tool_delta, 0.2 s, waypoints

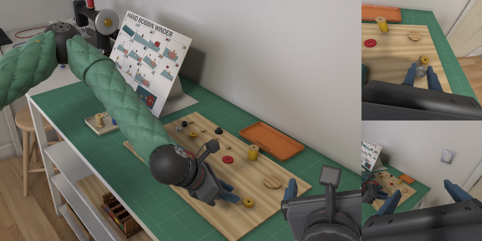R 249 416 457, 34 17 92, 87 -43 -25, 110. L 130 661 680, 73 64 23, 30 0 -95, 27. Camera 716, 0 54 84, 100 -1 0

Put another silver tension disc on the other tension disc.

R501500499500500500500 L524470461503500497489
